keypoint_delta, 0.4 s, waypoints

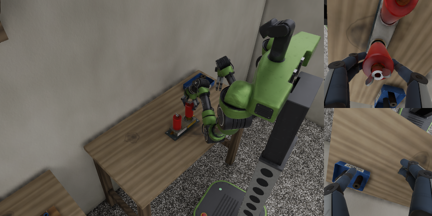R 384 1252 1500, 0 100 0, -26 0 -97, 99, tips 0 -59 145, 12 58 147, -12 57 147. L 165 1317 1341, 0 100 0, -85 0 53, 49, tips 0 34 145, 12 -32 146, -12 -31 146. Base. Camera 2304, -1 70 71, 100 2 0

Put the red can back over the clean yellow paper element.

R500500500501500504499500496t500500500i500500500m500500500 L500533499512500492487500508t500478495i500515497m500517496 B500500500
